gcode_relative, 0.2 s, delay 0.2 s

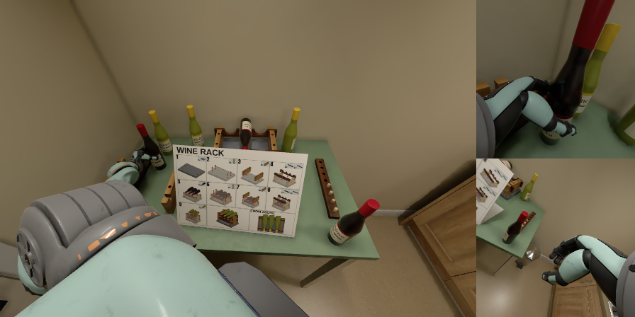R 343 -256 352, 0 0 -100, 92 38 0, 26, tips 12 20 105, 20 59 105, 6 59 105. L 217 707 90, 85 9 -52, 12 -99 1, 67, tips 13 1 105, 20 -79 106, 6 -80 105. Base. Head 42 46. Camera 62 54 640, 50 46 -73, 67 -75 -2

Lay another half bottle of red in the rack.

T1 G91 G1 X0.0 Y0.0 Z0.0 A0.0 B0.0 C0.0 S26.3
T2 G91 G1 X0.0 Y0.0 Z0.0 A0.0 B0.0 C0.0 S57.1
T2 M100 (thumb) 0.0 -4.8 0.0
T2 M100 (index) 0.0 -2.5 -0.1
T2 M100 (middle) 0.0 -2.5 0.0
